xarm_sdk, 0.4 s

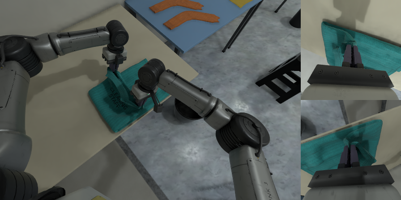R 404 167 108, -32 17 -93, -83 43 36, 4. L 509 367 108, -32 17 -93, 83 -43 -36, 4. Base. Head 26 66. Camera 213 26 652, 36 17 -92, 43 -90 0
right.set_servo_cartesian([404.1, 167.0, 107.6, 158.9, 0.2, -117.6])
right.set_gripper_position(40)
left.set_servo_cartesian([508.8, 366.8, 108.2, -158.9, 0.0, 62.3])
left.set_gripper_position(37)
base.move(0.0, 0.0, 0.0)
head.move(25.7, 66.3)

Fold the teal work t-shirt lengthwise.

right.set_servo_cartesian([440.6, 146.3, 86.1, 153.0, -0.1, -117.7])
right.set_gripper_position(0)
left.set_servo_cartesian([545.9, 346.4, 86.3, -152.8, -0.3, 62.4])
left.set_gripper_position(0)
head.move(25.6, 66.3)
